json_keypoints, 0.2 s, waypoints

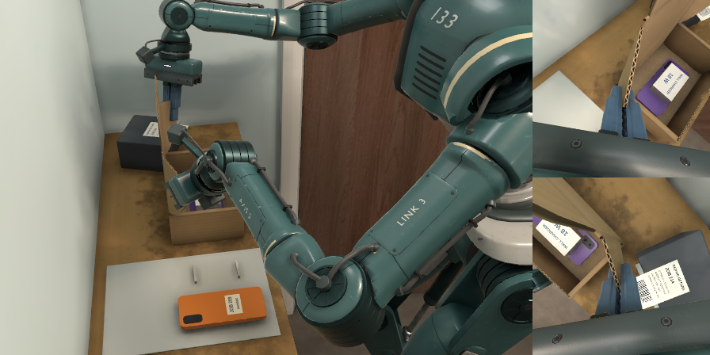R 581 -243 915, 9 27 -96, 95 -32 0, 2. L 516 22 908, 50 -50 -70, -71 -70 0, 2. Base. Camera 322 872 1571, 4 -81 -59, -100 -5 0
{"right": {"points": [570.3, -274.5, 1030.1, 570.8, -238.9, 914.9, 591.8, -246.1, 914.9]}, "left": {"points": [456.2, 82.5, 992.4, 508.3, 14.2, 907.9, 524.0, 29.7, 907.9]}, "base": [0.0, 0.0, 0.000]}

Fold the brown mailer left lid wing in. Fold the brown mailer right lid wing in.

{"right": {"points": [558.5, -269.3, 1030.4, 565.8, -234.8, 915.3, 583.4, -244.4, 915.3]}, "left": {"points": [442.7, 65.4, 992.3, 505.2, 7.3, 907.4, 517.0, 23.8, 907.2]}, "base": [-0.2, 0.0, 0.000]}
